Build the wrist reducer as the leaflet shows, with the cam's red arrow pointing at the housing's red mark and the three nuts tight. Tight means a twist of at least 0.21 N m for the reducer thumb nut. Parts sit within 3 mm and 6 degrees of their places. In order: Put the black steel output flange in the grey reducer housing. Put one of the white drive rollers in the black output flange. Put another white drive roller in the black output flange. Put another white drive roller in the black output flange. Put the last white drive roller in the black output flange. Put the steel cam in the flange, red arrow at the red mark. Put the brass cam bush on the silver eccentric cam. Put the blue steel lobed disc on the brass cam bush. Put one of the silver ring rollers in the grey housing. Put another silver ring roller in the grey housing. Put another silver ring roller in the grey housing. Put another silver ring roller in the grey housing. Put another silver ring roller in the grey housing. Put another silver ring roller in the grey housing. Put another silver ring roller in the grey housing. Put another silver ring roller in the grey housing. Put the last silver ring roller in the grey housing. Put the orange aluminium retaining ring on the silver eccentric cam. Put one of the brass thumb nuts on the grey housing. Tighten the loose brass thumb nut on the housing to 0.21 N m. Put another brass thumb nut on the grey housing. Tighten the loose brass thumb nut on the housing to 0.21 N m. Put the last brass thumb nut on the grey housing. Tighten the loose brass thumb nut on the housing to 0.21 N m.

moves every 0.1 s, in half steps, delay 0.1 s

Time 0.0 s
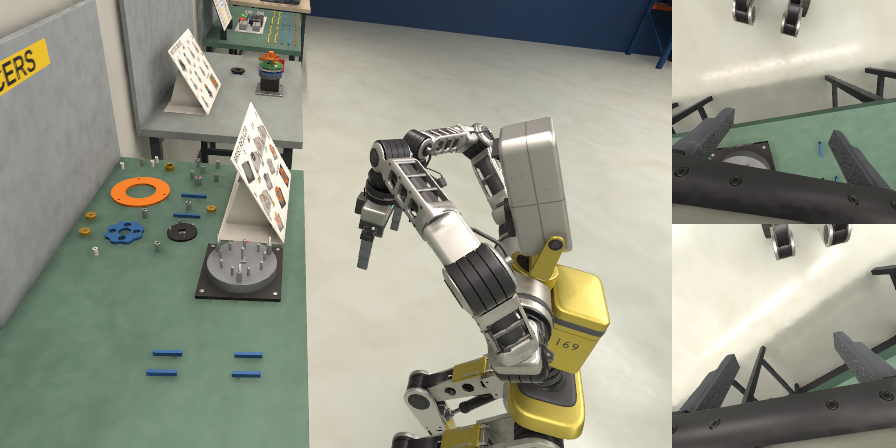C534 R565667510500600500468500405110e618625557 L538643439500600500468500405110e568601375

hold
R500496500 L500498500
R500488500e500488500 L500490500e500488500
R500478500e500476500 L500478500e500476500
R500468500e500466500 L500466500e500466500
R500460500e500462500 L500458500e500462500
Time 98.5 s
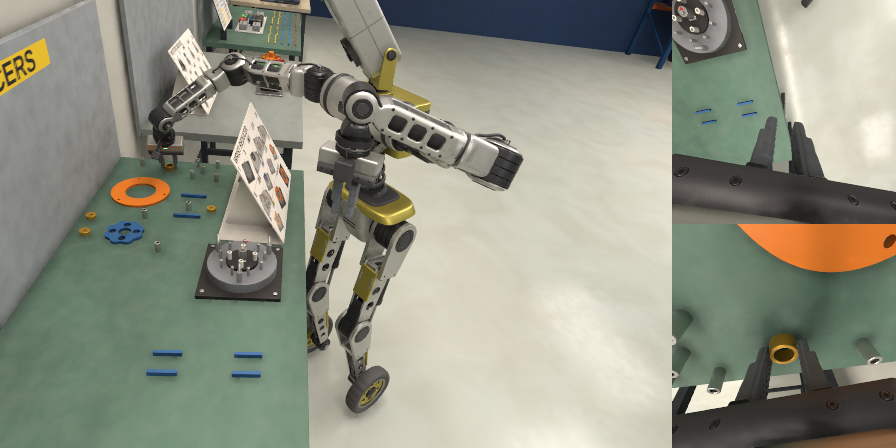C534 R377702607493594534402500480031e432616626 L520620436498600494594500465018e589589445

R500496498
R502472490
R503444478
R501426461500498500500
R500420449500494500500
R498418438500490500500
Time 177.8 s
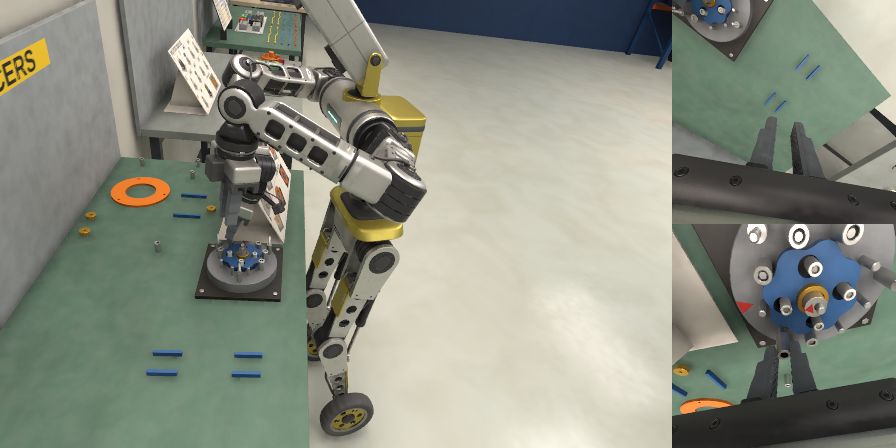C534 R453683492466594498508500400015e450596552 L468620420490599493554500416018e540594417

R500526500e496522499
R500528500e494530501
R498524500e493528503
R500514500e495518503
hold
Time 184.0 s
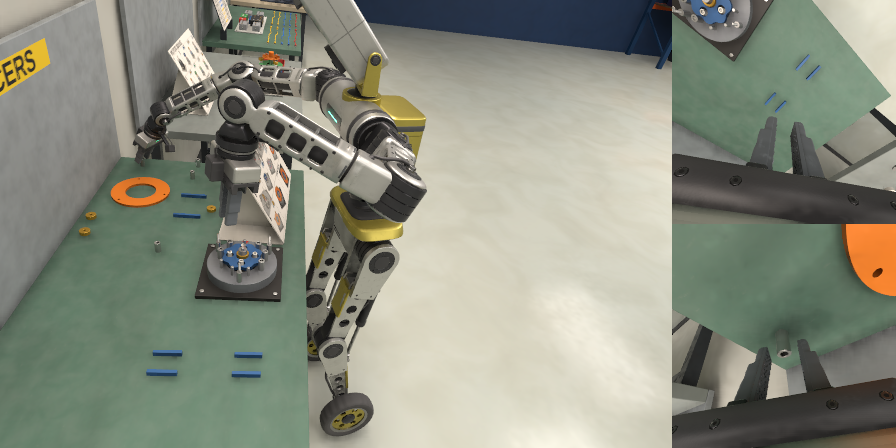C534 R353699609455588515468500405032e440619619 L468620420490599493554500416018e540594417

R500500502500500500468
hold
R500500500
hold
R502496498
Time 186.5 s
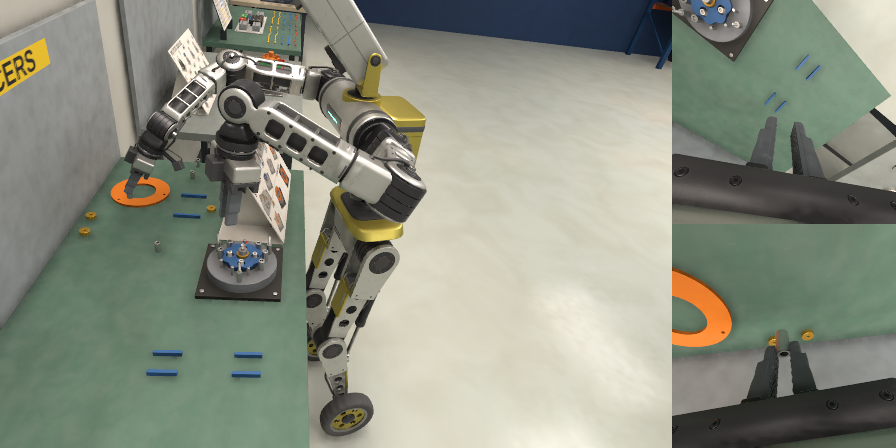C534 R379676520453588488526500403015e436604588 L468620420490599493554500416018e540594417

R569492412500480498500
R569492412498480500500
R573492415498480500500
R576492419500478500500
R583494427500478500500
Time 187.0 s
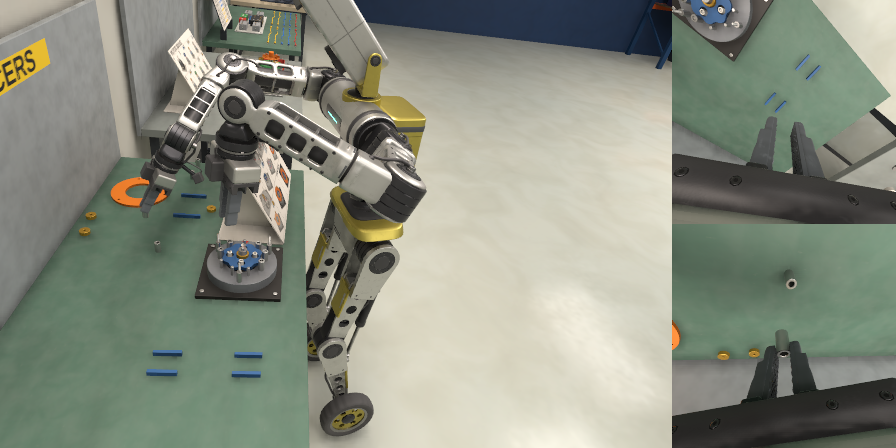C534 R399674496457588479544500410015e438602576 L468620420490599493554500416018e540594417

R588494433500478500500
R596496445500480500500
R601498454500480500500e516482466
R604500462500480500500
R607500467500478500500
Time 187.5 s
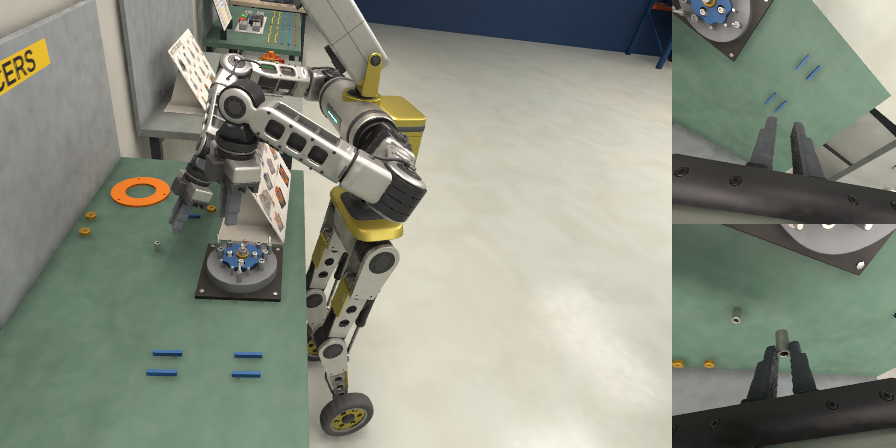C534 R424673481462588471561500421015e442600565 L468620420490599493554500416018e540594417

R608500469498478500500
R606500469500480500500
R606500469500480498500
R608500469500480498500
R602506472500480500500
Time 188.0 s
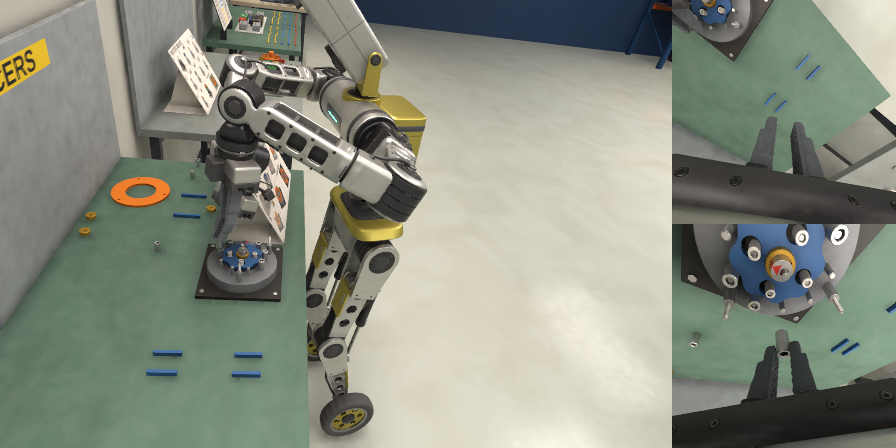C534 R453673473468588464575500434015e447597556 L468620420490599493554500416018e540594417

R591514475500482500500
R562530482500488500500
R528542492e509532481
R506532499e499530496
R500512500
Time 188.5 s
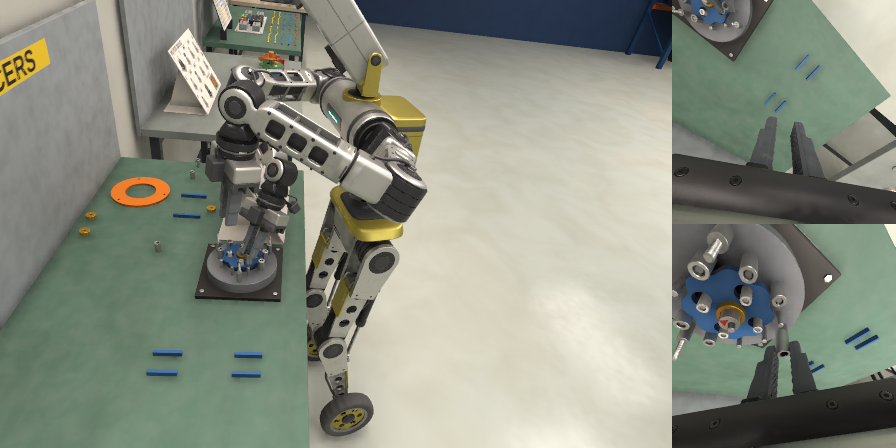C534 R470680468472588461582500442015e453601547 L468620420490599493554500416018e540594417

hold
hold
R498506500
R496512497
R498514498
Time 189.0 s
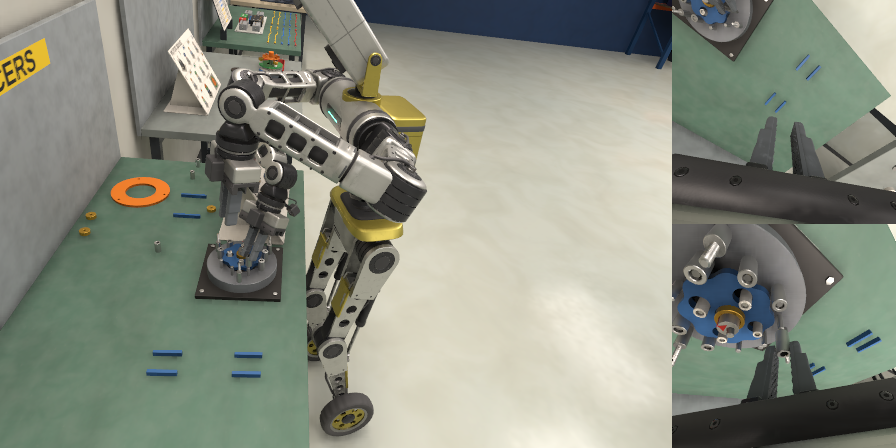C534 R470681468472588461582500442015e453603547 L468620420490599493554500416018e540594417

R500514498e495522503
R500518500e493536505
R500526500e498534500
R500528500
R500524500
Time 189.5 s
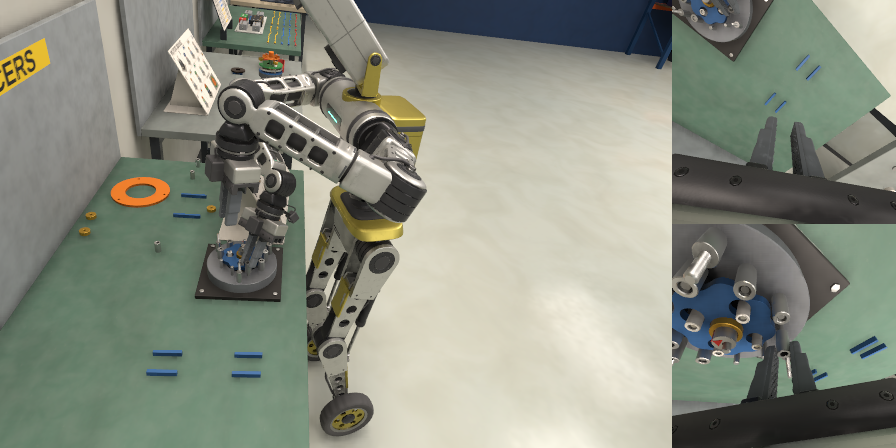C534 R470687467472588461582500442015e452610547 L468620420490599493554500416018e540594417

R500514500
hold
hold
R500500500500500500510 L500500500500500500514
R500500500500500500505
hold
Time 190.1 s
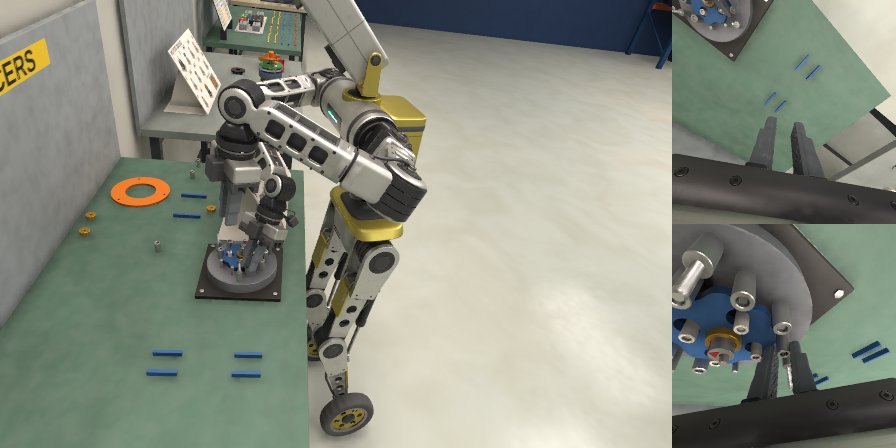C534 R470689467472588461582500442024e453612547 L468620420490599493554500416031e540594417

hold
R500496500
R500470500
R497440504 L497502504
R485424516502504498500 L483516519500506500500
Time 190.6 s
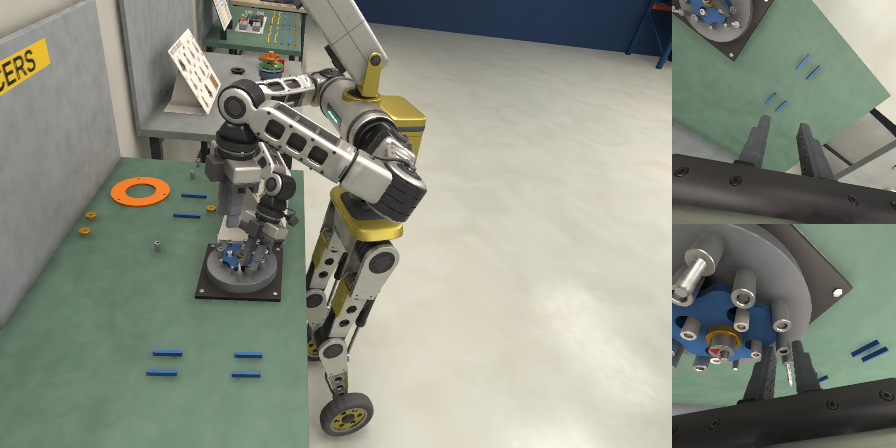C534 R470687467472588461582500442020e452610547 L468620420490599493554500416032e540594417

R468422531505508497500 L467534539500510500500
R454424547507512493500 L454548557500514502500
R444428558508516491500 L446556566500516502500e458498507
R441430563508516491500 L444558570500516502500e452496510
R439430563510516491500 L442558569499518504500
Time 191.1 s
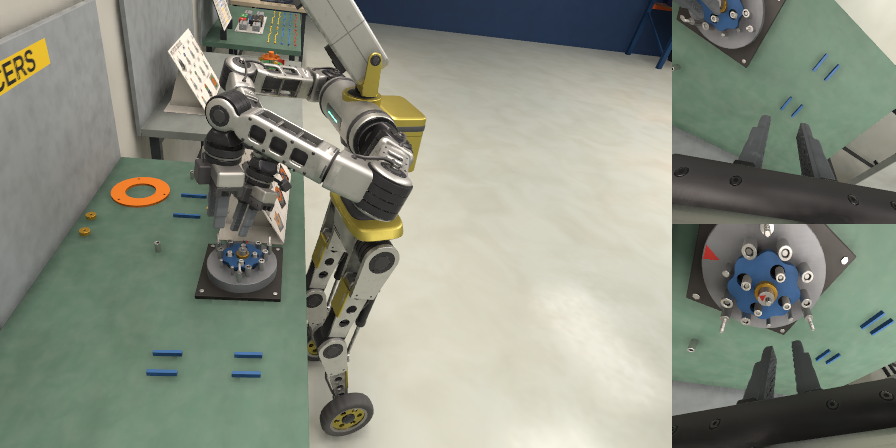C534 R461666477473590467576499435020e446597558 L459630431489599494546500411032e533594418

R439430563510516491500 L444560568499518504500
R439432563510516491500 L444560568500516502500
R441432565510516491500 L444558570500516502500
R444434568510518491500 L442558569499518504500
R449438577510518491500 L444558568499518504500
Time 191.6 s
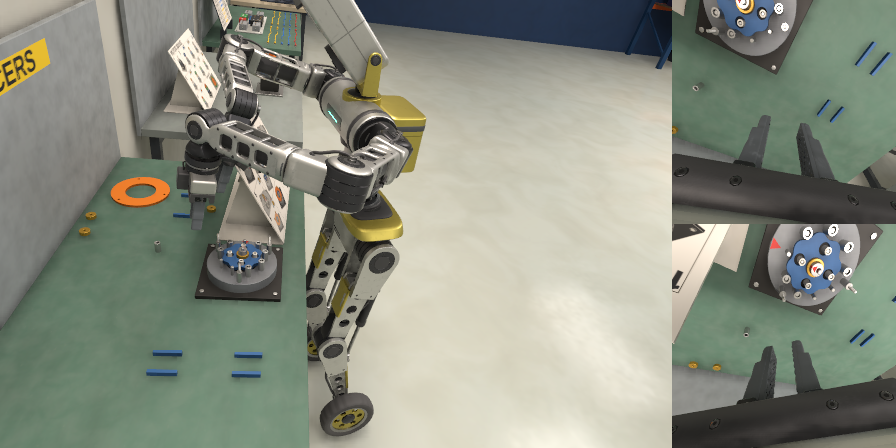C534 R444647494476595478566499425020e441588576 L444646450486599495531500405032e516596422

R456444584508516491500 L444558568500516502500e435512536
R462454593508516489500 L444558570500516502500
R469462600506516489500 L442558569499518504500
R476470606506518489500 L442558567499518504500
R482474607506516489500 L444558568501516504500
